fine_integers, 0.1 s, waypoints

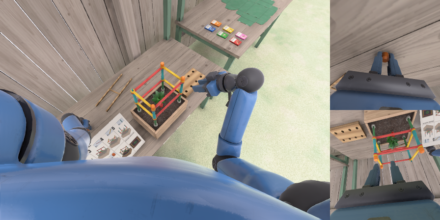R 488 -59 1147, 34 57 -75, -86 52 0, 32. L 316 609 698, 11 5 -99, -40 92 0, 20. Base. Camera 91 12 1668, 44 9 -90, 19 -98 0
48845,-5926,114676,-12106,21497,4653,3231,31604,60947,69778,-6115,29631,374,1979,0,0,0

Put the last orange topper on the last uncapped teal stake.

48873,-5895,114709,-12123,21428,4713,3231,32770,59538,76326,-6120,29631,388,0,-9,-51,4
